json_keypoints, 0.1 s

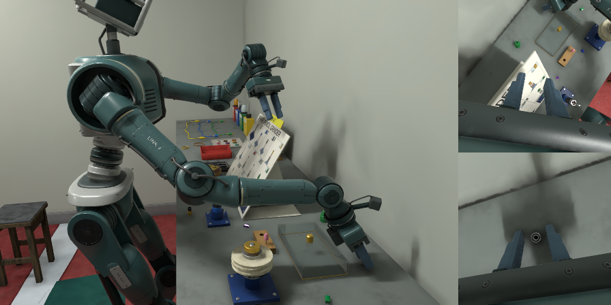R 664 -372 820, 49 0 -87, 0 -100 0, 36. L 503 -39 1122, 23 -42 -88, -87 -49 0, 30. Base. Camera 294 -1113 1320, 6 96 -28, 100 -7 -3
{"right": {"points": [604.4, -372.5, 923.9, 663.6, -344.6, 819.6, 663.7, -400.2, 819.6]}, "left": {"points": [474.8, 10.8, 1227.6, 480.8, -51.4, 1122.1, 524.7, -26.7, 1122.0]}, "base": [0.0, 0.0, 0.000]}

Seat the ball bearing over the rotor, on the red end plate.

{"right": {"points": [604.5, -373.4, 921.8, 664.4, -345.2, 817.9, 664.5, -400.8, 817.8]}, "left": {"points": [474.8, 10.8, 1227.6, 480.8, -51.4, 1122.1, 524.7, -26.7, 1122.1]}}
